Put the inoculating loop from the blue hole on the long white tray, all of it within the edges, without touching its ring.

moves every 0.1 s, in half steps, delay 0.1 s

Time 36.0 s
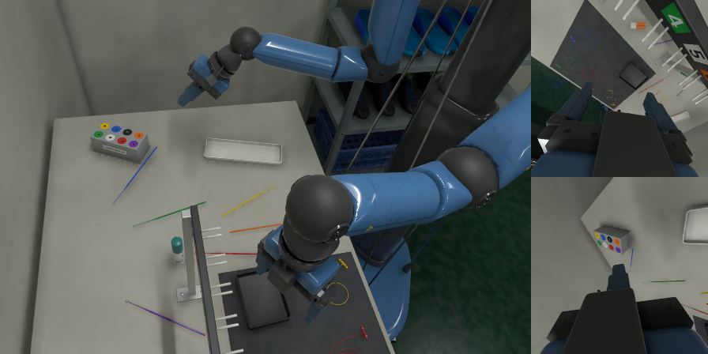C552 R468688452434574489575565489000e587647457 L529655315500600500429500570094e595622351

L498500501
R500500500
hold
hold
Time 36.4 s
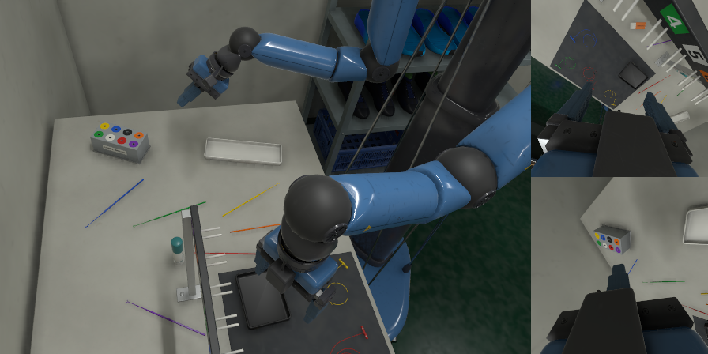C552 R468688452434574489575565488000e587647457 L528656315500600500429500570094e595622351

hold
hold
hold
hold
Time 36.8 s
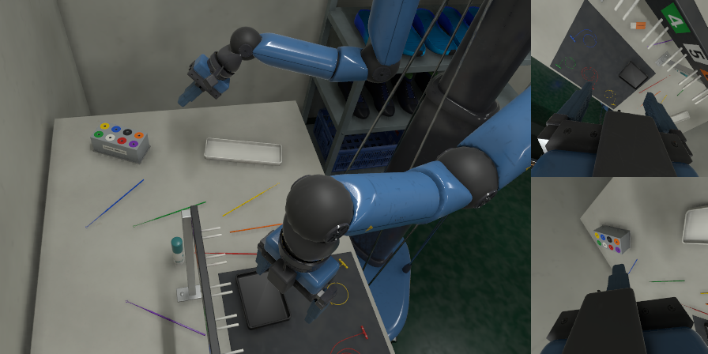C552 R468688452434574489575565488000e587647457 L529656315500600500429500570094e595622351

R496500495504494499530 L503500501499500503500
R492500488508488500500 L505500503497500505500
R485498478517474501500 L513500507495500510500
R477498467525458501500 L523498512492500515500
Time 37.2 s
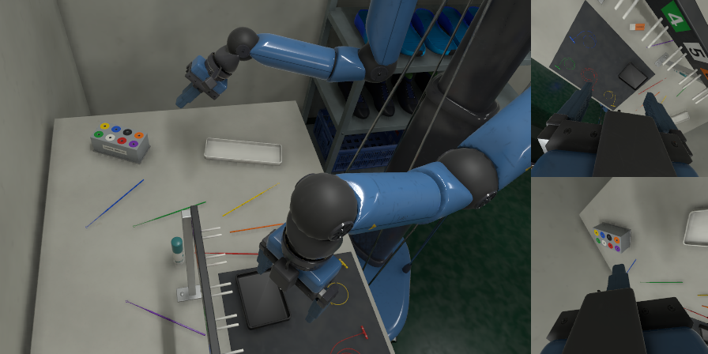C552 R466688450435575487576565501004e584647458 L530656315496600498429499570094e598625353

R471496461532448501500 L530498516489500520500
R470494457532442503500 L533498519487500525500
R469494455532438503500 L533500519485500526500
R470492457533438504500 L536498520485500526500
